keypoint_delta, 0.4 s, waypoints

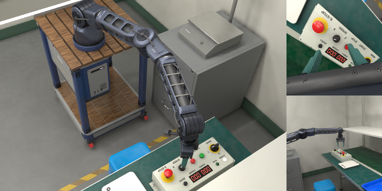R 203 1174 714, 0 100 0, 10 0 100, 69. Camera 2111, 2 74 67, 100 -3 0

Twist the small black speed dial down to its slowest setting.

R505597508503500525498500476
